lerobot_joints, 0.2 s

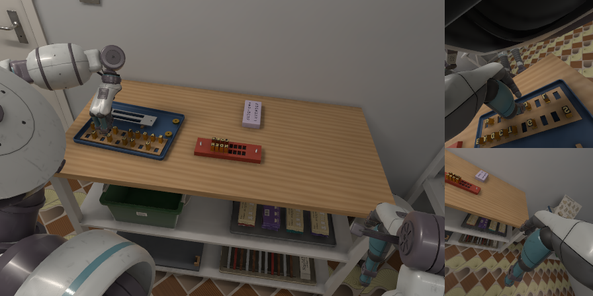R joints 15 65 63 123 81 -100 10, 469 -596 237, 0 0 -100, 100 0 0, 119, tips 21 -13 152, 30 130 154, 6 130 155. L joints 120 55 -84 97 121 -109 -113, 635 297 76, 0 -1 -100, 95 32 0, 7, tips 21 -38 153, 23 -77 155, 8 -55 93. Torso joints 303. Base. Camera 20 -418 831, 67 27 -69, 43 -90 6
{"right_j1.pos": 14.6, "right_j2.pos": 64.8, "right_j3.pos": 63.5, "right_j4.pos": 122.9, "right_j5.pos": 80.7, "right_j6.pos": -100.1, "right_j7.pos": 10.1, "right_grip.pos": 100, "right_thumb_x.pos": 21.3, "right_thumb_y.pos": -13.5, "right_thumb_z.pos": 151.9, "right_index_x.pos": 29.9, "right_index_y.pos": 129.6, "right_index_z.pos": 153.6, "right_middle_x.pos": 5.7, "right_middle_y.pos": 130.3, "right_middle_z.pos": 154.5, "left_j1.pos": 119.6, "left_j2.pos": 54.8, "left_j3.pos": -83.8, "left_j4.pos": 96.8, "left_j5.pos": 120.8, "left_j6.pos": -108.6, "left_j7.pos": -113.3, "left_grip.pos": 6, "left_thumb_x.pos": 20.9, "left_thumb_y.pos": -38.4, "left_thumb_z.pos": 152.9, "left_index_x.pos": 23.4, "left_index_y.pos": -77.1, "left_index_z.pos": 155.0, "left_middle_x.pos": 8.1, "left_middle_y.pos": -54.6, "left_middle_z.pos": 93.1, "t1.pos": 303.5, "forward.pos": 0.0, "left.pos": 0.0, "turn_left.pos": 0.0}

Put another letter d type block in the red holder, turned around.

{"right_j1.pos": 14.6, "right_j2.pos": 64.8, "right_j3.pos": 63.5, "right_j4.pos": 122.9, "right_j5.pos": 80.7, "right_j6.pos": -100.1, "right_j7.pos": 10.1, "right_grip.pos": 100, "right_thumb_x.pos": 21.3, "right_thumb_y.pos": -13.4, "right_thumb_z.pos": 152.0, "right_index_x.pos": 30.0, "right_index_y.pos": 129.5, "right_index_z.pos": 153.6, "right_middle_x.pos": 5.7, "right_middle_y.pos": 130.2, "right_middle_z.pos": 154.5, "left_j1.pos": 118.9, "left_j2.pos": 54.8, "left_j3.pos": -83.9, "left_j4.pos": 96.4, "left_j5.pos": 120.1, "left_j6.pos": -108.4, "left_j7.pos": -114.0, "left_grip.pos": 11, "left_thumb_x.pos": 21.9, "left_thumb_y.pos": -34.4, "left_thumb_z.pos": 152.9, "left_index_x.pos": 23.4, "left_index_y.pos": -81.2, "left_index_z.pos": 154.3, "left_middle_x.pos": 8.0, "left_middle_y.pos": -54.6, "left_middle_z.pos": 93.2, "t1.pos": 303.4, "forward.pos": 0.0, "left.pos": -0.1, "turn_left.pos": 0.0}
